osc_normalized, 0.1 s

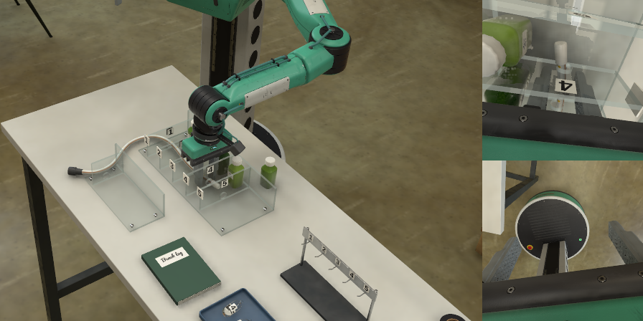R 396 -152 197, 0 0 -100, 0 -100 0, 110. L 722 379 21, 0 0 -100, 91 -42 0, 28. Base. Camera 1880 1002 1183, -70 -32 -64, -47 88 7

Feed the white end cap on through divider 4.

[0.000, 0.000, 0.000, 0.000, 0.000, 0.000, -1.00, -0.005, -0.012, -0.003, 0.000, 0.000, 0.000, 0.49, 0.000, 0.000, 0.000]
